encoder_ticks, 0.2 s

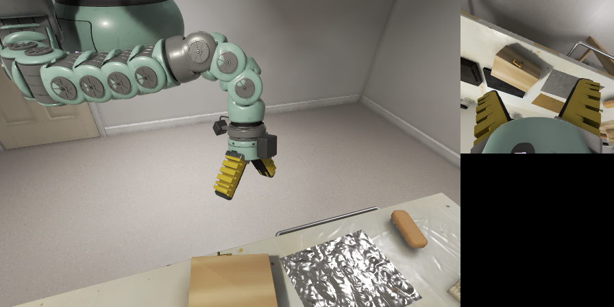R joints -59 30 -29 4 -22 -34 37, 217 503 173, 29 21 -93, -93 28 -22, 87. Torso joints 650. Camera 528 629 521, -69 -37 -63, -48 88 1
1377,2388,1713,2096,1802,1660,2472,87,650

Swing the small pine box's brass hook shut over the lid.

1346,2378,1752,2104,1753,1666,2703,87,647
